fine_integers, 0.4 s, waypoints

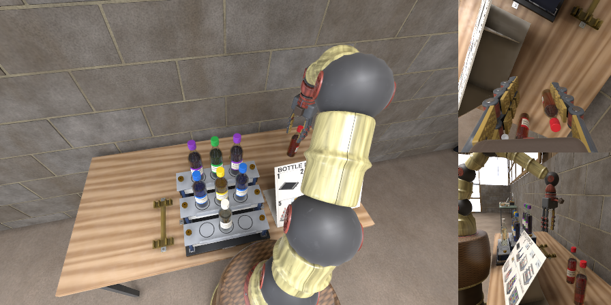R 458 -426 1062, 0 2 -100, 98 19 0, 54. Base. Camera 43 149 1716, 55 -31 -77, -50 -87 0
45785,-42554,106188,-19888,-24155,-185,5388,0,0,0

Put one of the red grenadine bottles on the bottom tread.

53738,-56260,101069,-22215,-22153,-11,5389,-2,-22,0
